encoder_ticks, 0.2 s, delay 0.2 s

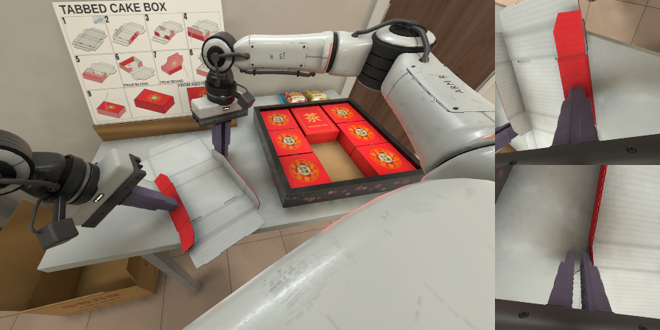R joints 98 40 -97 90 -79 83 -133, 506 -179 19, -1 12 -99, -4 99 12, 10. L joints 94 37 -96 113 -81 56 -104, 409 -5 26, 3 -51 -86, -4 86 -51, 0. Torso joints 228. Base. Head -32 48. Camera 137 -41 396, 57 -35 -74, -53 -85 0
3161,2502,942,3073,1146,2992,536,10,3122,2468,956,3332,1127,2681,862,0,228,0,0,2048,1687,2595

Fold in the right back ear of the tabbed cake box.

3180,2487,930,3159,1122,3011,637,38,3122,2464,952,3329,1125,2685,865,0,228,0,0,2048,1689,2595
